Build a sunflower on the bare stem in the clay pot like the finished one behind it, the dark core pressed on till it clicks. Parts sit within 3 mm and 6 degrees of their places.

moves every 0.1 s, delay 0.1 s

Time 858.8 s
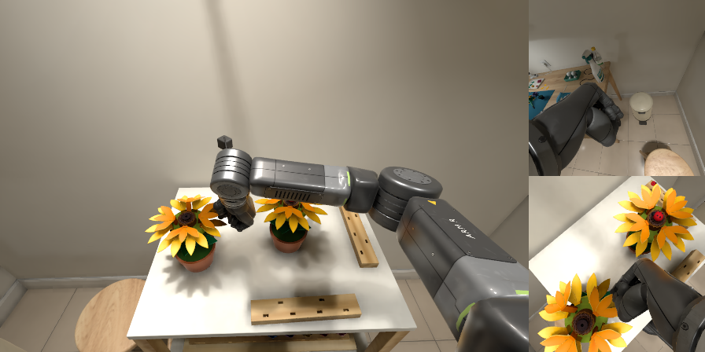C540 R475619355437577512574555538000t521544581i518546624m506543575r490540566l478539560e563576327 L322591306487594531591499541000t521456580i518453624m506456574r490460567l478461560e365559224 E484539

hold
R501498500
hold
hold
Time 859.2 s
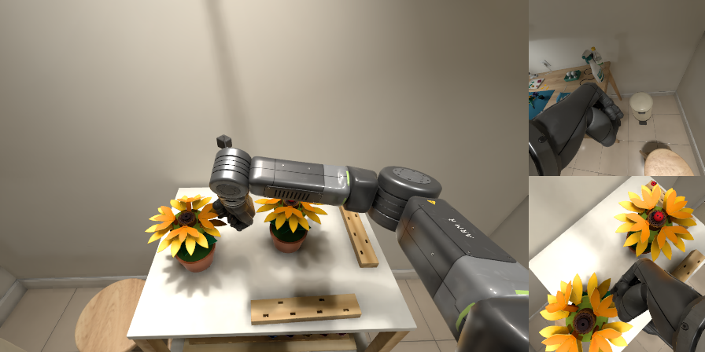C540 R475619356437577512574555538000t521544581i518546624m506543575r490540566l478539560e562575328 L322591306487594531591499541000t521456580i518453624m506456574r490460567l478461560e365559224 E484539

hold
hold
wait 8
R503499499
R504499499
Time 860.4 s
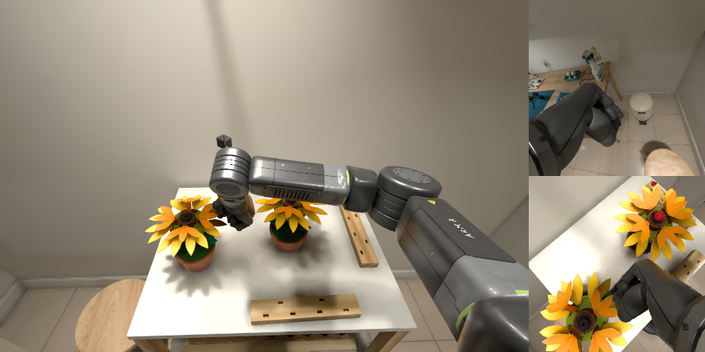C540 R475619356437577512574555538000t521544581i518546624m506543575r490540566l478539560e562575328 L322591306487594531591499541000t521456580i518453624m506456574r490460567l478461560e365559224 E484539

R505498498
R505498497
R504498496
R502498495
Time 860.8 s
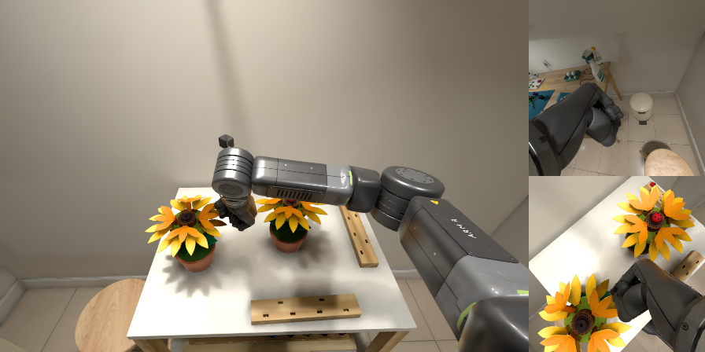C540 R476618355437577512574555538000t521544581i518546624m506543575r490540566l478539560e564575327 L322591306487594531591499541000t521456580i518453624m506456574r490460567l478461560e365559224 E484539

R500498496
R499499497
R499500498
R499500499
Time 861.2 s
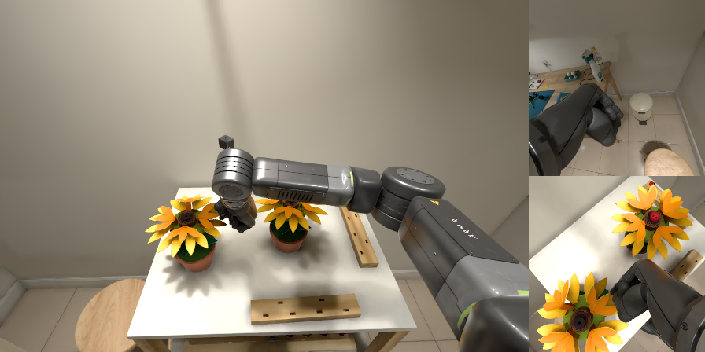C540 R476618354437577512574555538000t521544581i518546624m506543575r490540566l478539560e564575327 L321591306487594531591499541000t521456580i518453624m506456574r490460567l478461560e365559224 E484539

R499499500
R499498500
R499497500
hold
